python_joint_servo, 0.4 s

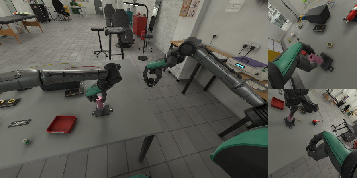R joints 42 66 -19 118 78 -78 2, 479 -254 996, 0 -1 -100, 82 58 0, 23, tips 15 28 124, 24 65 126, 7 66 125, -10 43 56, -22 42 51. L joints 104 7 -107 83 72 -100 133, 526 16 893, -1 0 -100, -52 -85 0, 29, tips 15 -25 124, 25 -70 126, 6 -69 125, -10 -43 56, -22 -42 51. Torso joints 233. Base. Head -20 34. Camera 144 -30 1291, 69 -28 -67, -33 -94 5
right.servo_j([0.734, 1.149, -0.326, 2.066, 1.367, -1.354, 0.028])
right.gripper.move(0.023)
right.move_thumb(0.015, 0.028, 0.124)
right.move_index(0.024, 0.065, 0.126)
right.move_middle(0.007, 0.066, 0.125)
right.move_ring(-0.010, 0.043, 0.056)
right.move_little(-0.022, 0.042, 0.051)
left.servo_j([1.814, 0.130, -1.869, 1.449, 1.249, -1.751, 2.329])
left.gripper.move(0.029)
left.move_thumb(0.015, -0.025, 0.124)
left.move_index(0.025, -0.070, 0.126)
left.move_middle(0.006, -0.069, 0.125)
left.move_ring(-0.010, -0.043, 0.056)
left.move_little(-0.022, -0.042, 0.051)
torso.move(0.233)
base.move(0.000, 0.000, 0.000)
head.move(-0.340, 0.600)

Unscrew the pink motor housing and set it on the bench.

right.servo_j([0.733, 1.149, -0.327, 2.066, 1.366, -1.354, 0.028])
right.gripper.move(0.008)
right.move_thumb(0.016, 0.041, 0.120)
right.move_index(0.023, 0.058, 0.123)
right.move_middle(0.006, 0.058, 0.122)
left.servo_j([1.884, 0.439, -1.929, 1.829, 0.989, -1.252, 1.675])
left.gripper.move(0.037)
left.move_thumb(0.015, -0.021, 0.124)
left.move_index(0.024, -0.073, 0.126)
left.move_middle(0.006, -0.073, 0.125)
left.move_ring(-0.010, -0.041, 0.063)
left.move_little(-0.022, -0.040, 0.055)
